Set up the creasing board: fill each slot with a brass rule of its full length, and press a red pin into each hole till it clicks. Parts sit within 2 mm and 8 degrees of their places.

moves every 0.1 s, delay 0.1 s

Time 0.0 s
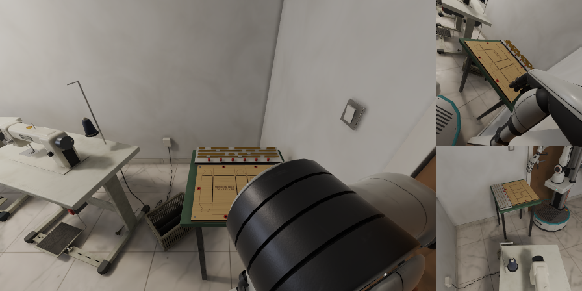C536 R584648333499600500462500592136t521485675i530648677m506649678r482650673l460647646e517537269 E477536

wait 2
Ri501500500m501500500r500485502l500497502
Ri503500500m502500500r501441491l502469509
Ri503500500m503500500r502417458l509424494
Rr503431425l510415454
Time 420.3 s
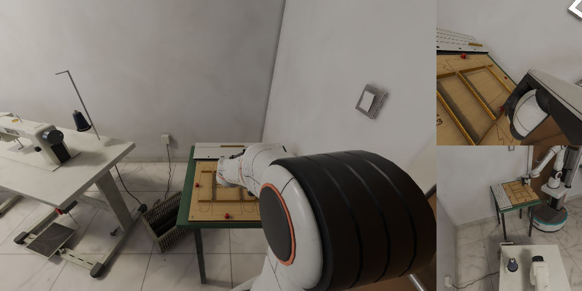C536 R548659376518598506592481535000t530562614i525565676m509562606r486557594l468555585e522537276 E477536

hold
hold
Ri499504501
hold
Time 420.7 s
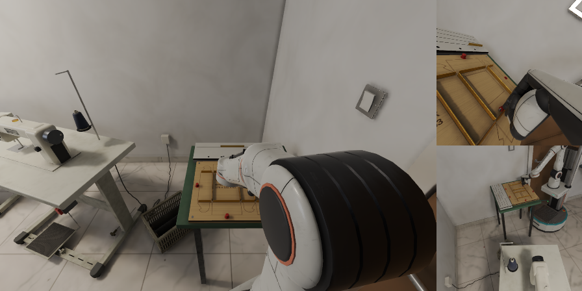C536 R548659376518598506592481535000t530562614i525566676m509562606r486557594l468555585e522537276 E477536

hold
Ri499505502
hold
hold
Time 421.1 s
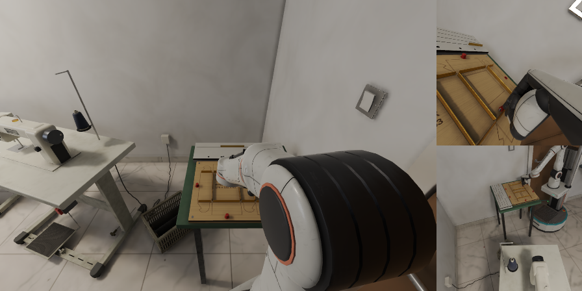C536 R548659376518598506592481535000t530562614i524569677m509562606r486557594l468555585e522537276 E477536

hold
Ri500501500
hold
R501500500i500499500
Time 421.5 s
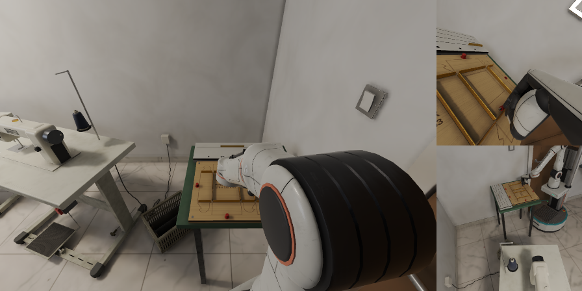C536 R548659376518598506592481535000t530562614i524570677m509562606r486557594l468555585e522537276 E477536

Ri500498500
R501500501i501496499
R501500502i500499500
R501500503i500502501
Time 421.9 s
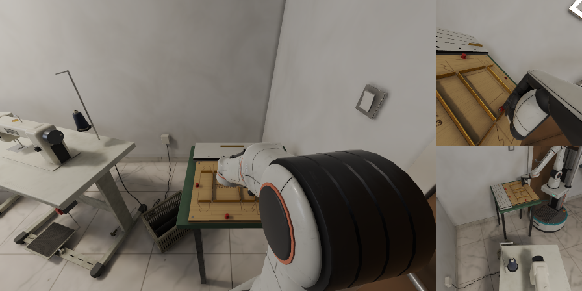C536 R548659377518598506592481535000t530562614i525566676m509562606r486557594l468555585e522537277 E477536

R501500503i499503501
R501500503
R501500503
R501500502
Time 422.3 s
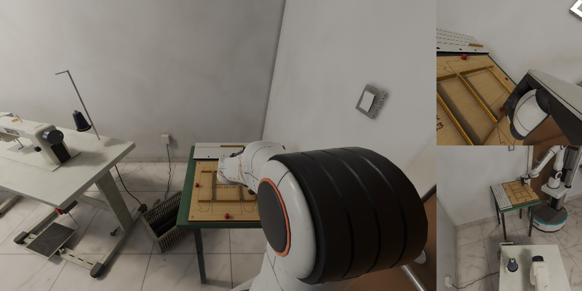C536 R548659378518598506592481535000t530562614i524569677m509562606r486557594l468555585e522537278 E477536

R501500502
R501500502
R501500502
R501500502
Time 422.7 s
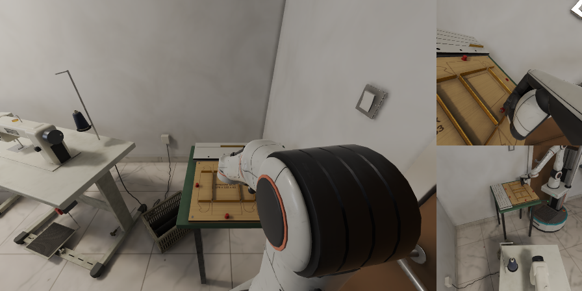C536 R549659379518598506592481535000t530562614i524569677m509562606r486557594l468555585e522537279 E477536

R501500503
R501500503i500499500
R501500503
R501500502
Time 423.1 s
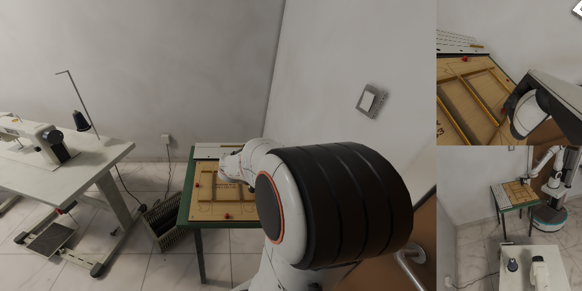C536 R549659380518598506592481535000t530562614i524568677m509562606r486557594l468555585e522538280 E477536

R501500502
R500500502
R500500502
hold
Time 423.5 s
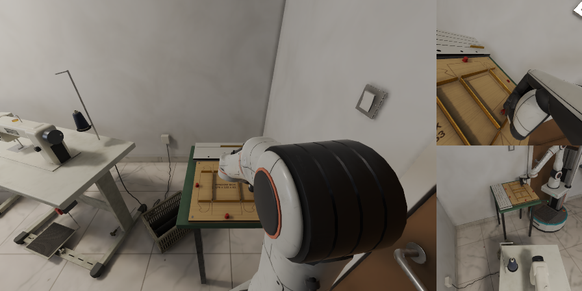C536 R549659381518598506592481535000t530562614i524568677m509562606r486557594l468555585e522538281 E477536

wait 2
R501499500
R501497500
R500495499
R499496496
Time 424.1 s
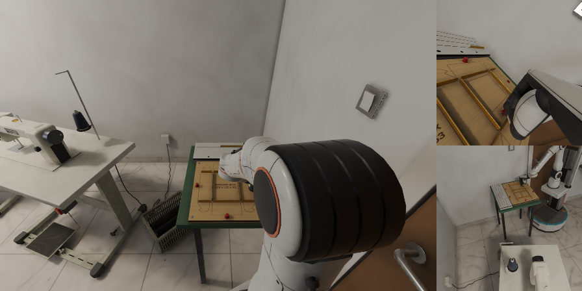C536 R549659382518598506592481535000t530562614i524568677m509562606r486557594l468555585e522538280 E477536

R498497495501500500500
R498498495
R498499495
R499500495
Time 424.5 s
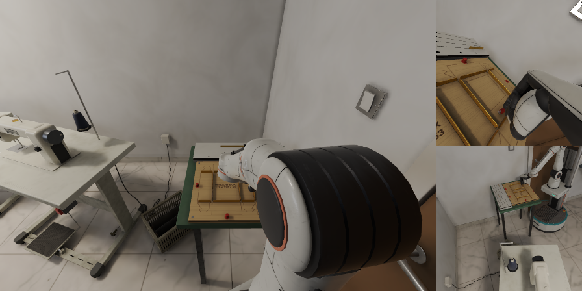C536 R549657380518598507592481535000t530562614i524568677m509562606r486557594l468555585e522537278 E477536

R499501495
R499502496
R499503497
R500503498
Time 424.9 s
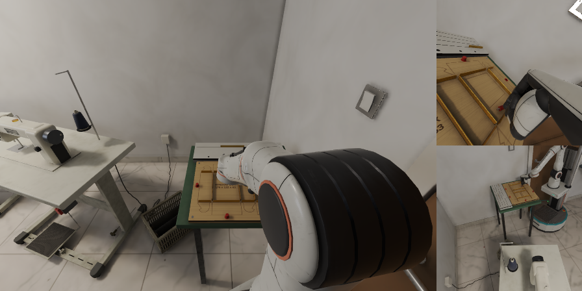C536 R548658378518598507592481535000t530562614i524568677m509562606r486557594l468555585e522537277 E477536

R500503500
R500500500i500499500
hold
hold
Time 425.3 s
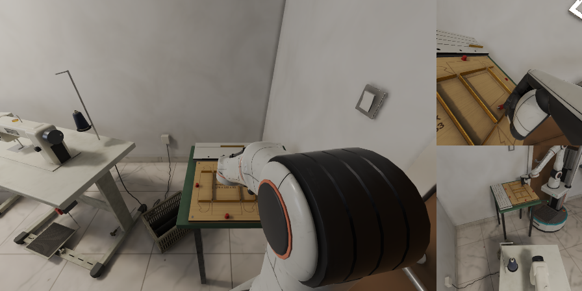C536 R548659378518598507592481535000t530562614i524568677m509562606r486557594l468555585e522537277 E477536

Ri500501500
Ri500502501
hold
Ri499502501
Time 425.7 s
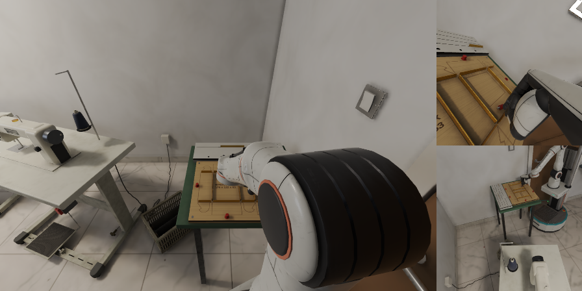C536 R548659378518598507592481535000t530562614i525566676m509562606r486557594l468555585e522537277 E477536

R500501500i499502501
Ri499502501
hold
hold
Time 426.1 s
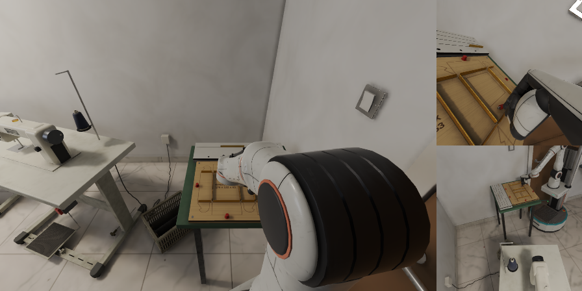C536 R548659378518598507592481535000t530562614i525567677m509562606r486557594l468555585e522537277 E477536

R501500500i500501500
R501500501i500499500
R502500502
R502500503
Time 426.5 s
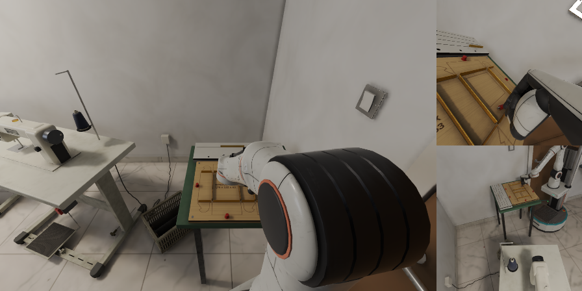C536 R548658378518598507592481535000t530562614i525567676m509562606r486557594l468555585e522537277 E477536

R501499503i500501500
R501499502i500502501
R502500502
R502500503i500501500
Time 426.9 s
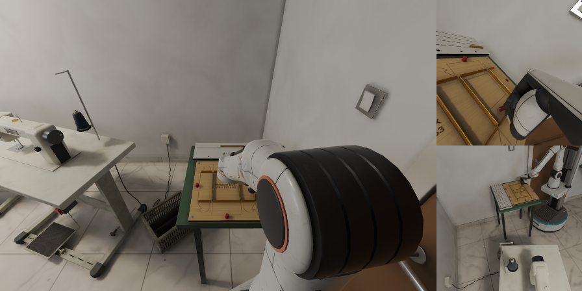C536 R549658379518598507592481535000t530562614i525568677m509562606r486557594l468555585e522537279 E477536

R501500503
R501500503
R501500503i500497499
R501500503
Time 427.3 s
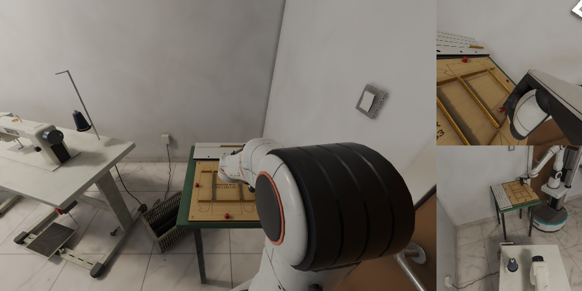C536 R549659381518598507592481535000t530562614i525568676m509562606r486557594l468555585e522538280 E477536

R502500503
R502500503
R501500503i500501501
R501501503
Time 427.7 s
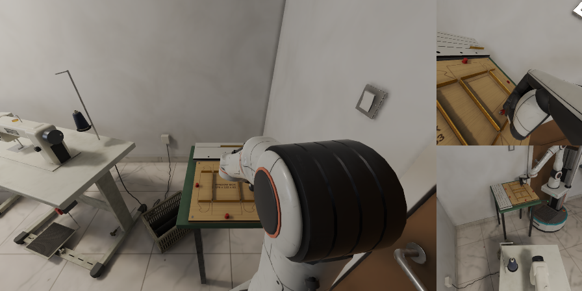C536 R550659382518598507592481535000t530562614i525565676m509562606r486557594l468555585e522538282 E477536

R501501503i500502501
R502500503
R502500502
R501501502
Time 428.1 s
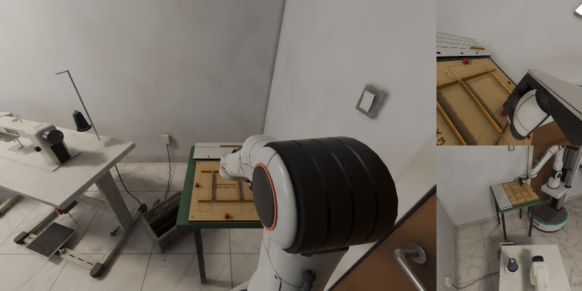C536 R550659384518598507592481535000t530562614i525568677m509562606r486557594l468555585e522538283 E477536

R501501503
R501501503
R502501503
R502501502
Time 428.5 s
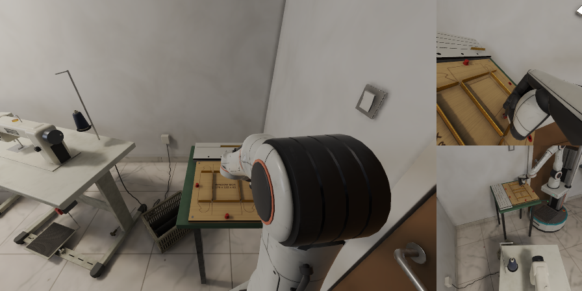C536 R551660385518598507592481535000t530562614i525568677m509562606r486557594l468555585e521538284 E477536

R501501501
hold
R500500500
hold
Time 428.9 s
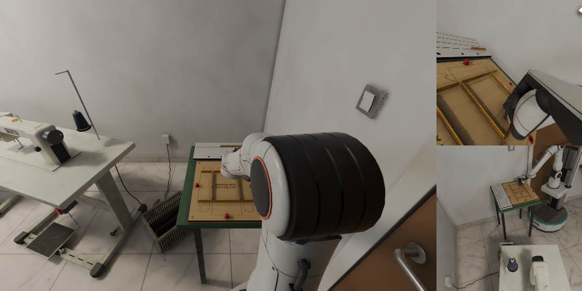C536 R551661386518598507592481535000t530562614i525568677m509562606r486557594l468555585e521538285 E477536

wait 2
R500497500
R500495500
R500494499
R500495498
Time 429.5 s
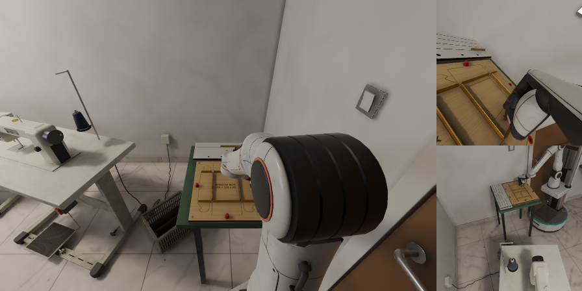C536 R551659386518598507592481535000t530562614i525568677m509562606r486557594l468555585e522538284 E477536

R499497497
R498498496
R498498495
R498499495
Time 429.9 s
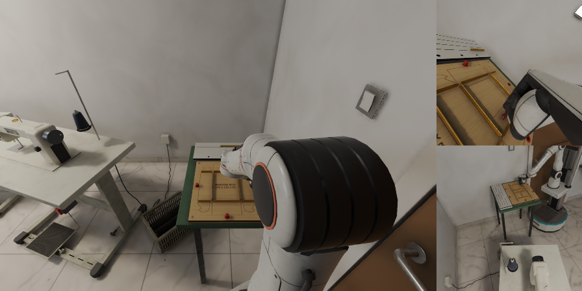C536 R550658384518598507592481535000t530562614i525568677m509562606r486557594l468555585e522538282 E477536

R498499495
R498498494
R498499494
R497500495
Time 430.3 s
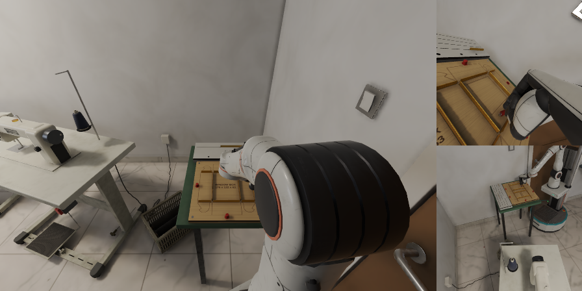C536 R550657382518598507592481535000t530562614i525568677m509562606r486557594l468555585e522538280 E477536

R497500495
R497500495499500500500
R497500495
R498500495
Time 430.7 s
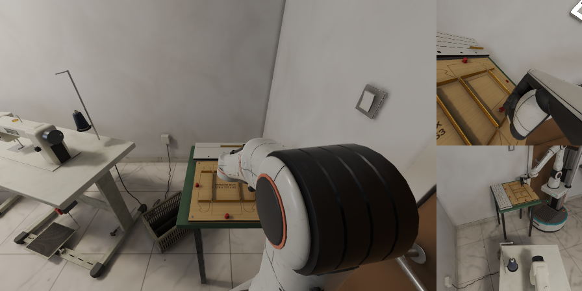C536 R548658380518598506592481535000t530562614i525568677m509562606r486557594l468555585e522537279 E477536

R498500495
R497501495
R497502496
R498503496
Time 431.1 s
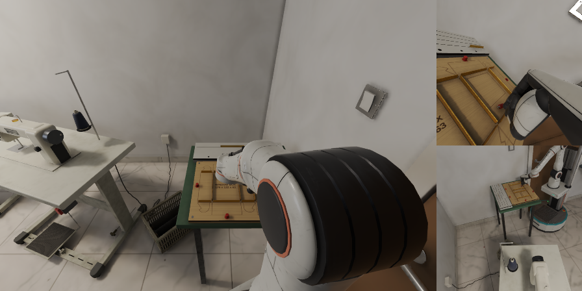C536 R547658378518598506592481535000t530562614i525568677m509562606r486557594l468555585e522537277 E477536

R499504497
R500504498
R500504500
R501504501
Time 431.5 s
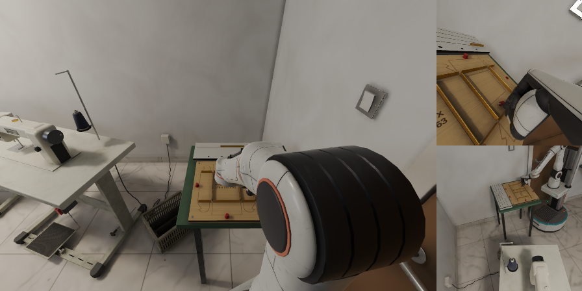C536 R547660377518598506592481535000t530562614i525568677m509562606r486557594l468555585e522537278 E477536

R501503502
R501502502
R500502502
R500501502
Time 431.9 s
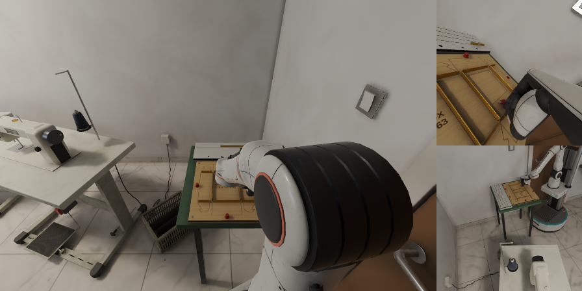C536 R547661378518598506592481535000t530562614i525568677m509562606r486557594l468555585e522538280 E477536

R501500503
R502499503
R502500503
R501500503
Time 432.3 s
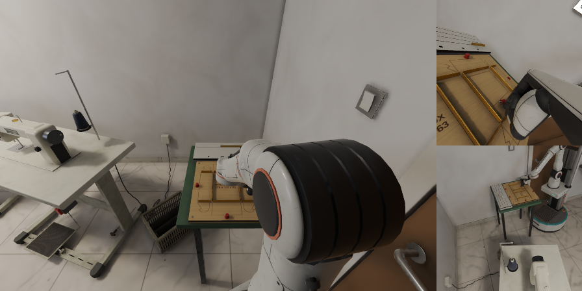C536 R547662379518598506592481535000t530562614i525568677m509562606r486557594l468555585e521538281 E477536

R501500503
R502499503
R502499503
R502499502
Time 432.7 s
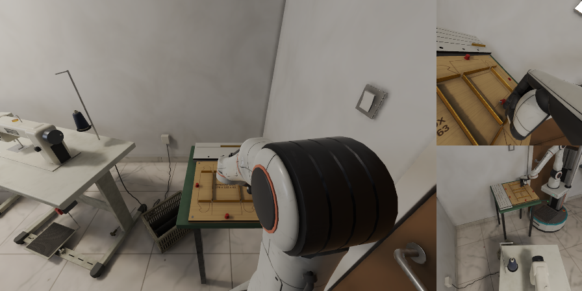C536 R548662381518598506592481535000t530562614i525568677m509562606r486557594l468555585e521538283 E477536

R502500502
R502500503
R501500503
R501499502
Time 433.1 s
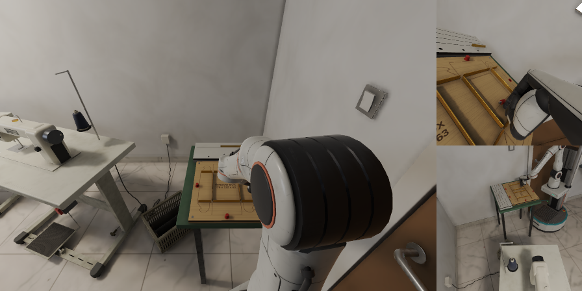C536 R549662382518598506592481535000t530562614i525568677m509562606r486557594l468555585e521538284 E477536

R502499502
R502500503
R502500503
R502499503
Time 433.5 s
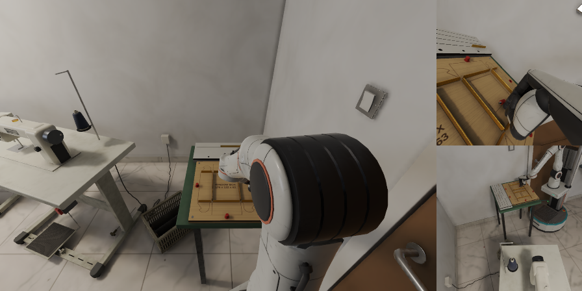C536 R549662384518598506592481535000t530562614i525568677m509562606r486557594l468555585e521538285 E477536

R502499503
R502500502
R502500502
R502499502
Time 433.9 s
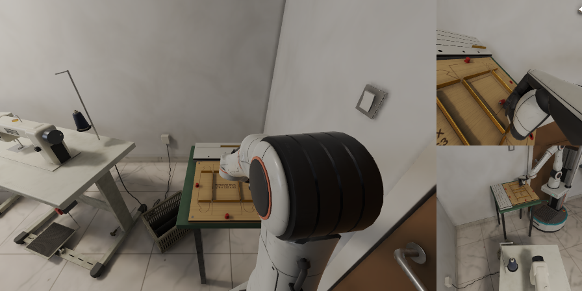C536 R550662385518598506592481535000t530562614i525568677m509562606r486557594l468555585e521538286 E477536

hold
hold
hold
hold
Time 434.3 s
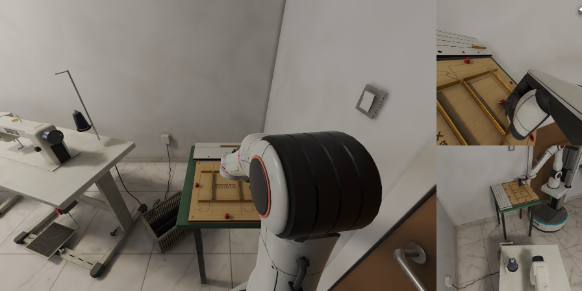C536 R551662385518598506592481535000t530562614i525568677m509562606r486557594l468555585e521538286 E477536

R500497499
R499493498
R499486497
R500480497
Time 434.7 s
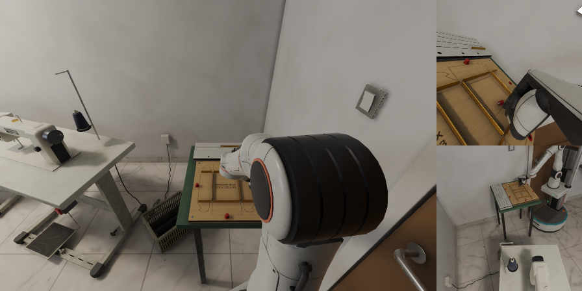C536 R550658384518598506592481535000t530562614i525568677m509562606r486557594l468555585e521538283 E477536

R500475498
R500475499
R500484500
R500494500
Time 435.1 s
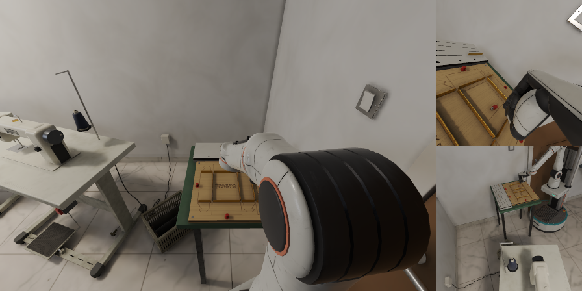C536 R550649384518598506592481535000t530562614i525568677m509562606r486557594l468555585e522537277 E477536

R500500500
hold
Ri500501500
Rt499501510i498512503
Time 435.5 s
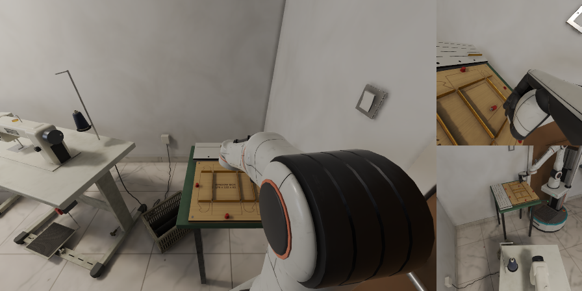C536 R550649384518598506592481535000t530562614i525567677m509562606r486557594l468555585e522537277 E477536

Rt497490539i496537506
Rt493458560i495566503l501500500
Rt493426547i498565498
Rt495435520i500543495l501500500
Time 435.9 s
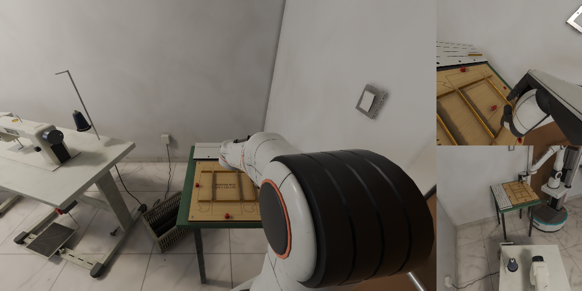C536 R550649384518598506592481535028t525538667i521614683m509562606r486557594l469555585e522537277 E477536

Rt499467502
Rt500490499i501512497
Rt499495499i500509497
Ri500506498
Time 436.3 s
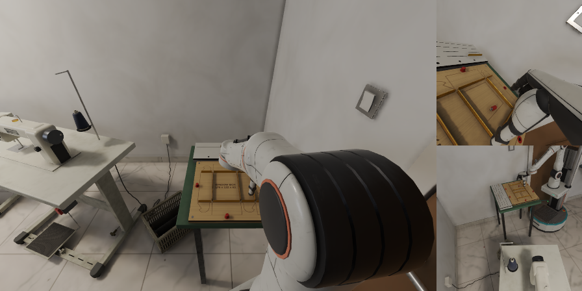C536 R550649384518598506592481535097t522486676i522647677m509562606r486557594l469555585e522537277 E477536

hold
hold
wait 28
R501500497499500500500t500502501i500492502
R501500494496500502500t500508502i500486502
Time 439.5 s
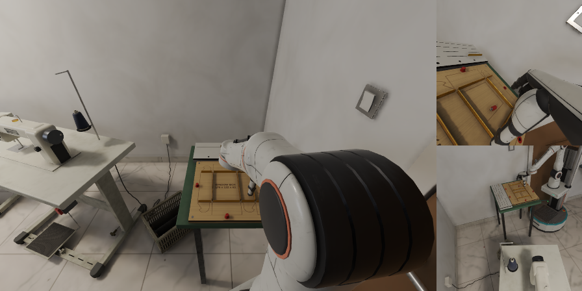C536 R550649384518598506592481535100t521484675i521648676m509562606r486557594l469555585e522537277 E477536

R501499488492500504500t500512501i500484501
R500499482489499507500t500514501i500488500
R498500479487498510500i500489500
R496500477486497511500i500488500
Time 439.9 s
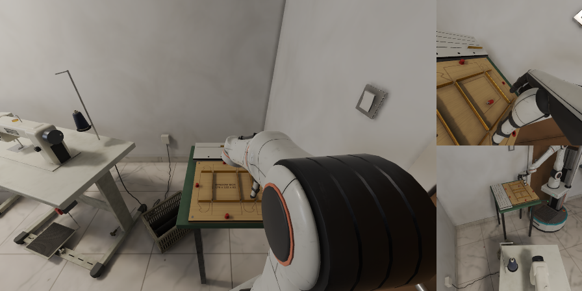C536 R550649377510599493592493538075t521499679i522629678m509562606r486557594l469555585e523537273 E477536

R494500478486496512500t500503498i500488500
R492501480487496513500t500508500i500489497
R491501482489495514500t500511500i500488489
R490501484491495514500t500512500i501488481
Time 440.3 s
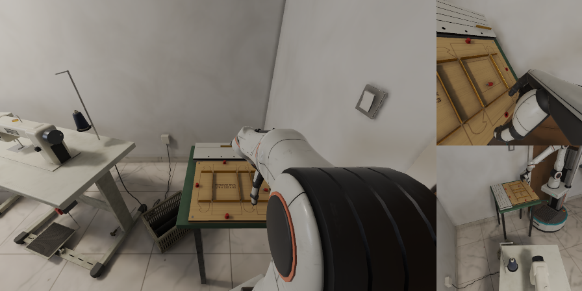C536 R546650367493596473589518542060t521506677i522613676m509562606r486557594l469555585e523537271 E477536

R489501488493495514500t500510500i502489483
R487501490494494515500t500509498i502490490
R488501492496493515500t500510492i501490497
R488502494497493515500t501511483i501494499
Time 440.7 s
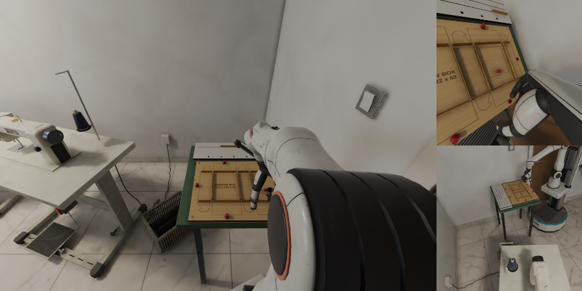C536 R540650361477590463580539546041t522518677i524599657m509562606r486557594l469555585e523537271 E477536

R488502497499494514500t502511480i501495500
R489501500501494514500t502510486i501496500
R491500502503494513500t501510494i500497500
R492501505505494513500t501509499
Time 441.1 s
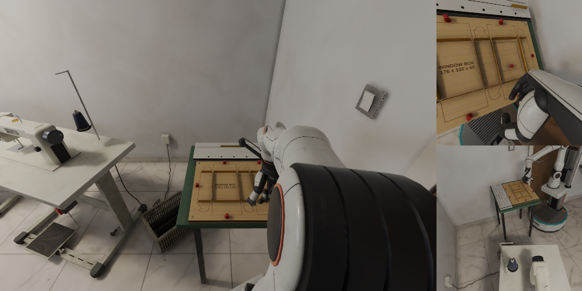C536 R533650360461582458562557553020t524534655i525590657m509562606r486557594l469555585e523537272 E477536

R493501507506494512500
R495501508507494511500t500503500
R497501509509494511500t500502500
R499501511510495510500t500502500
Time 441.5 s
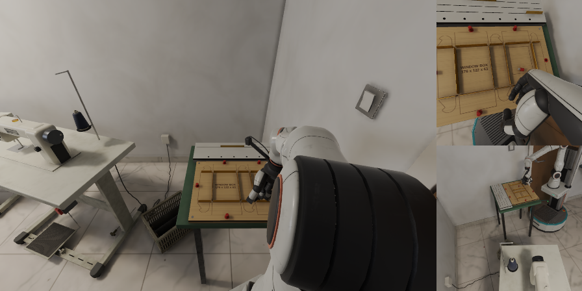C536 R530651363450577460545562564012t524542655i525590657m509562606r486557594l469555585e523537274 E477536

R501500513511496508500t500500499i500497499m500500499r500500499l501501499
R503500514512496507500t500501500i500499500m500501500r501500500l501500500
R506501515513496506500r501500500l501500500
R508501516514497505500i500501500m500500501r500500501
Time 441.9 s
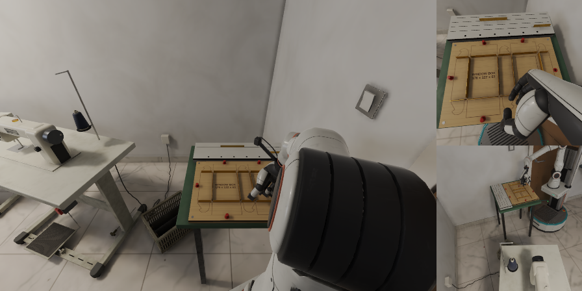C536 R530651370444576469531555577011t524543655i525589656m509562605r486557594l470555584e524537277 E477536

R511500517515498503500r499500500
R514500517515499502500
R517500516515499501500
R519500517515500500500
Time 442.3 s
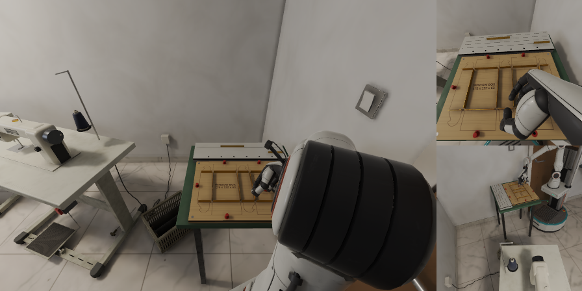C536 R535651379441579483525538589011t524544655i525590656m509562606r486557594l470555584e526538280 E477536

R522500516515501498500
R524501515515501497500
R523501513514502496500
R521500511511502496500
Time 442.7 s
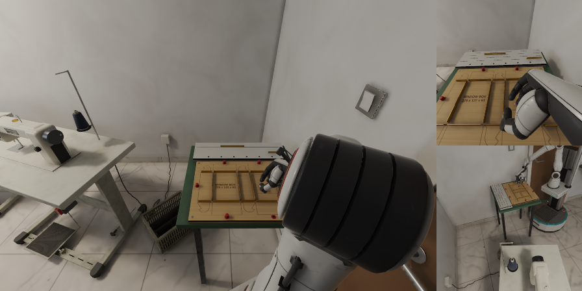C536 R544651386442582499525519595011t524544655i525590656m509562606r486557594l470555584e528538282 E477536

R515500507508502497500
R509501503505502498500
R504506501
R501512500
